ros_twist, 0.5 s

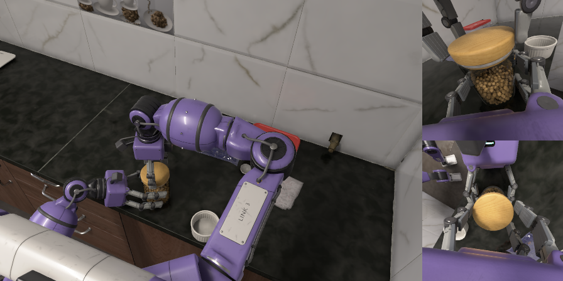R 538 -241 138, 0 0 -100, 94 -34 0, 85. L 538 -243 57, -8 -95 -29, -100 8 0, 88. Camera -83 -146 942, 63 -28 -73, -36 -93 5

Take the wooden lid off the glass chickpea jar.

right_twist: {linear: {x: -0.058, y: -0.085, z: 0.048}, angular: {x: 0.00, y: -0.01, z: -0.25}}
right_gripper: {position: 0.070}
left_twist: {linear: {x: 0.000, y: 0.000, z: 0.000}, angular: {x: 0.00, y: 0.00, z: 0.00}}
left_gripper: {position: 0.070}
